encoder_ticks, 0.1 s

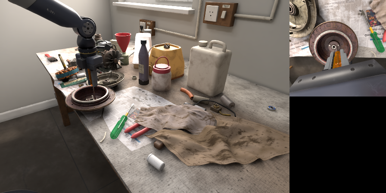R joints -1 50 73 0 57 163, 587 11 123, 0 0 -100, 32 -95 0, 19. Torso joints 505. Base. Camera 356 -702 461, 50 71 -49, 82 -57 0
2035,2622,2875,2048,2695,3900,19,505,0,0,2048

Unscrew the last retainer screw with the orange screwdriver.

2034,2623,2882,2047,2685,3591,0,505,0,0,2048
